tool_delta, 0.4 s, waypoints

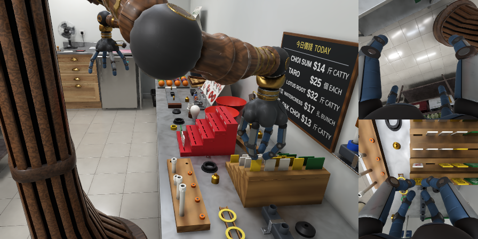R 260 402 692, 0 100 0, 77 0 -64, 29, tips 0 -24 179, 25 0 179, 0 25 179, -25 0 179. L -413 324 1501, 0 100 0, 50 0 -87, 195, tips 0 110 179, 110 0 179, 0 -110 179, -110 0 179. Base. Camera 602, 1 39 92, 100 -2 0

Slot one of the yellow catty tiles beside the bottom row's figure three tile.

R500498535500500500485t500507500i492500500m500491500r509500500 L500500500500500500500 B500500500
